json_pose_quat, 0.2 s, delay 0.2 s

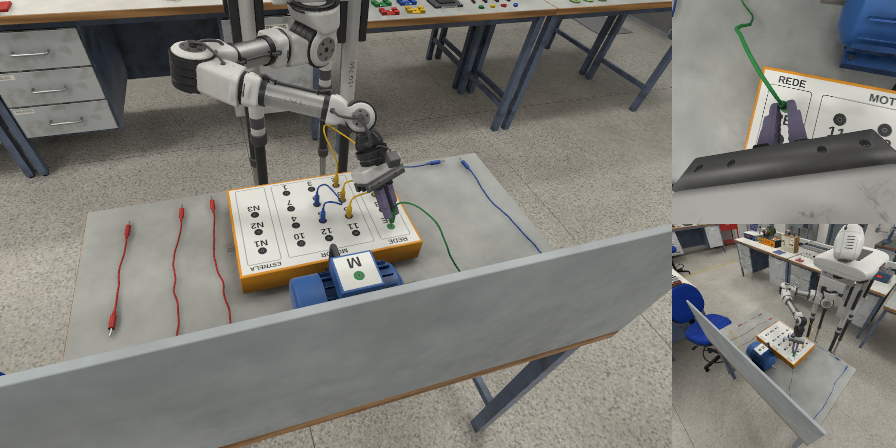R 718 60 103, 50 23 -83, 41 -91 -1, 11. Base. Camera 1272 -268 746, -63 23 -74, 29 96 5
{"arm": {"position": [0.718, 0.060, 0.103], "rotation": [0.065, -0.936, -0.199, -0.283], "gripper": 0.011}, "base": [0.000, 0.000, 0.000]}

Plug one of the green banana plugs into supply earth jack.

{"arm": {"position": [0.718, 0.060, 0.091], "gripper": 0.000}}
